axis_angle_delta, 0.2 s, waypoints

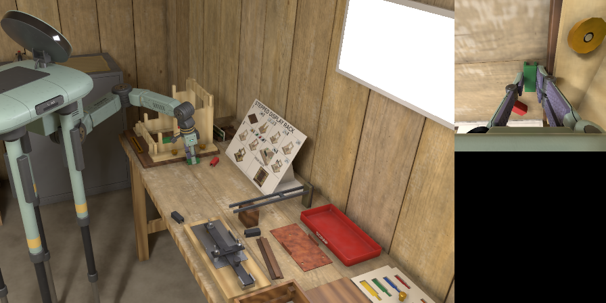R 569 -391 24, 11 -11 -99, 68 74 0, 21. Base. Camera -982 -1281 1051, 80 37 -48, 44 -90 4

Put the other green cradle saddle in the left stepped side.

position: 0.0 0.0 0.7; rotation: -0.86 -0.46 -0.24 0.1; gripper: 1.3
base: 0.0 0.0 0.0
